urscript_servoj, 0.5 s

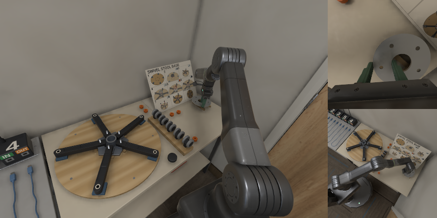R joints 26 71 43 0 67 -86, 662 -367 44, 0 0 -100, 86 -50 0, 47. Torso joints 462. Base. Camera 14 311 641, 69 -39 -61, -43 -90 9
servoj([0.4539, 1.2346, 0.7463, -0.0002, 1.1616, -1.4980])
rq_move(147)
set_torso([0.462])
set_base([0.000, 0.000, 0.0000])

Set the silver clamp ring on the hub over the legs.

servoj([0.2914, 1.0121, 1.1097, 0.0000, 1.0203, -1.3365])
rq_move(185)
